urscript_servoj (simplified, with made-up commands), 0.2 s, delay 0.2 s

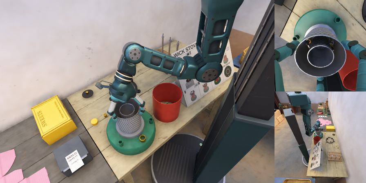R joints -23 -11 127 26 -86 142, 311 151 189, 0 0 -100, -41 -91 0, 102, tips 0 -60 152, 52 30 153, -51 29 153. Torso joints 842. Base. Camera 85 491 707, 31 -62 -72, -93 -36 -9
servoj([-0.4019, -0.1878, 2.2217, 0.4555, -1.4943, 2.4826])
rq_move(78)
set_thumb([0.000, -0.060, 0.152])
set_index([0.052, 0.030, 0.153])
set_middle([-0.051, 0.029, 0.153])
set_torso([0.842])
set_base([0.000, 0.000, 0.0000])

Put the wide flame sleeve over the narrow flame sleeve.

servoj([-0.4067, -0.1997, 2.1932, 0.4553, -1.4532, 2.4666])
rq_move(104)
set_thumb([0.000, -0.052, 0.152])
set_index([0.041, 0.024, 0.152])
set_middle([-0.039, 0.023, 0.152])
set_base([0.000, 0.000, 0.0002])
